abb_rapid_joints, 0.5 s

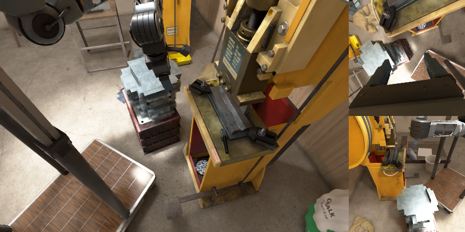R joints 10 101 93 139 -83 -95 85, 479 -332 914, 32 -4 -95, -78 -58 -24, 82. Torso joints 234. Camera 30 -631 1373, 53 32 -79, 51 -86 -1
MoveAbsJ [10.2,100.6,93.0,139.4,-83.4,-94.9,85.5], vmax, fine, tool0;
g_MoveTo 82.0;
Set_torso [234.1];

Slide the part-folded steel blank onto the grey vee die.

MoveAbsJ [12.4,103.7,107.2,143.1,-74.5,-99.4,62.1], vmax, fine, tool0;
g_MoveTo 78.0;
Set_torso [235.0];
